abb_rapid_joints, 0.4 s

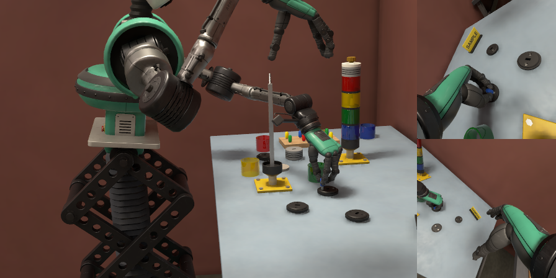R joints 25 75 33 120 83 -107 22, 379 -400 425, 0 0 -100, 100 0 0, 96, tips 15 -12 123, 21 106 124, 4 106 125, -13 107 122, -28 104 102. L joints 65 3 -76 70 54 -52 4, 510 -168 44, 0 0 -100, -50 86 0, 4, tips 15 -35 124, 24 -55 126, 6 -54 125, -10 -43 56, -22 -42 51. Torso joints 237. Base. Camera 41 -1572 580, 11 96 -27, 99 -13 -6
T_ROB_R: MoveAbsJ [24.5,75.1,32.6,120.1,83.4,-107.1,22.3], vmax, fine, tool0;
T_ROB_R: g_MoveTo 96.0;
T_ROB_R: Set_thumb [14.9,-12.1,123.0];
T_ROB_R: Set_index [21.1,105.7,124.2];
T_ROB_R: Set_middle [4.0,106.3,125.3];
T_ROB_R: Set_ring [-12.5,106.7,121.6];
T_ROB_R: Set_little [-28.2,104.4,102.2];
T_ROB_L: MoveAbsJ [65.3,3.4,-76.3,69.9,53.6,-51.8,3.9], vmax, fine, tool0;
T_ROB_L: g_MoveTo 4.4;
T_ROB_L: Set_thumb [14.8,-35.1,123.7];
T_ROB_L: Set_index [24.1,-55.0,125.7];
T_ROB_L: Set_middle [5.9,-54.0,124.8];
T_ROB_L: Set_ring [-10.2,-42.7,55.9];
T_ROB_L: Set_little [-21.9,-42.0,50.6];
Set_torso [236.8];
Set_base [0.0,0.0,0.0];

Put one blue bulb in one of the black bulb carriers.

T_ROB_R: Set_thumb [14.9,-12.0,123.1];
T_ROB_R: Set_index [21.1,105.6,124.3];
T_ROB_R: Set_ring [-12.6,106.7,121.6];
T_ROB_L: MoveAbsJ [64.9,3.2,-76.4,69.2,53.4,-51.2,3.6], vmax, fine, tool0;
T_ROB_L: g_MoveTo 0.0;
T_ROB_L: Set_thumb [16.8,-40.1,122.7];
T_ROB_L: Set_index [22.1,-50.1,123.7];
T_ROB_L: Set_middle [5.9,-52.5,124.1];
T_ROB_L: Set_ring [-10.6,-42.2,55.8];
T_ROB_L: Set_little [-21.2,-41.2,51.3];
